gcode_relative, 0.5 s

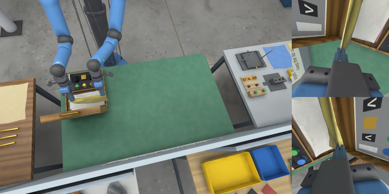R 628 -228 177, 47 1 -88, 88 1 47, 3. L 626 -28 178, 46 1 -89, -89 -1 -46, 3. Base. Camera 1038 120 1166, -32 13 -94, 20 98 7

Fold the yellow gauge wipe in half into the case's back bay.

T1 G91 G1 X16.6 Y-40.3 Z-16.3 A0.0 B0.0 C0.0 S5.6
T2 G91 G1 X16.9 Y-41.0 Z-15.8 A0.0 B0.0 C0.0 S5.7
